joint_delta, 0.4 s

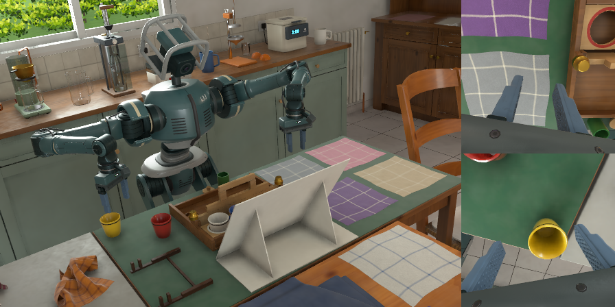R joints 85 100 -77 129 -84 96 -1, 288 -410 131, 1 0 -100, 50 -87 0, 90. L joints 114 46 -105 96 -73 91 -146, 477 226 190, 0 0 -100, -25 -97 0, 39. Torso joints 302. Base. Camera 1704 -822 901, -78 48 -41, 56 82 -9

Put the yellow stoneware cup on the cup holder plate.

R509574423512461447435500 B500500500
